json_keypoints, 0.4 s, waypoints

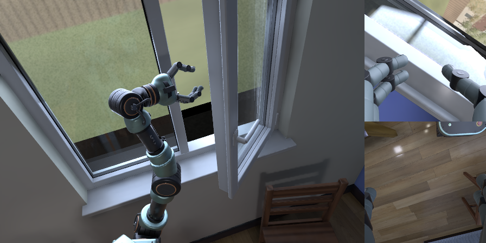R 313 -327 1039, 0 0 -100, 0 100 0, 126, tips 0 -75 146, 12 74 147, -12 74 147. L 323 436 1678, 72 65 -23, -17 49 85, 44, tips 0 31 145, 12 -30 146, -12 -30 147. Camera 373 -221 2123, -12 72 -68, 99 3 -15
{"right": {"points": [313.2, -327.1, 1158.6, 313.0, -399.9, 1038.5, 312.9, -253.8, 1038.7], "thumb": [0.0, -74.9, 145.6], "index": [11.5, 73.6, 146.7], "middle": [-11.5, 73.6, 146.7]}, "left": {"points": [236.2, 357.5, 1705.1, 317.7, 451.2, 1705.0, 328.7, 419.9, 1650.7], "thumb": [0.0, 30.7, 145.3], "index": [11.5, -30.1, 146.2], "middle": [-11.5, -30.0, 147.0]}}

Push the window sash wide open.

{"right": {"points": [313.8, -326.3, 1158.2, 313.8, -399.3, 1038.2, 313.6, -253.2, 1038.3]}, "left": {"points": [246.4, 455.1, 1695.9, 350.2, 523.2, 1694.9, 352.2, 489.5, 1640.7], "thumb": [0.0, 31.2, 146.0], "index": [11.5, -30.5, 146.9], "middle": [-11.5, -30.7, 146.7]}}
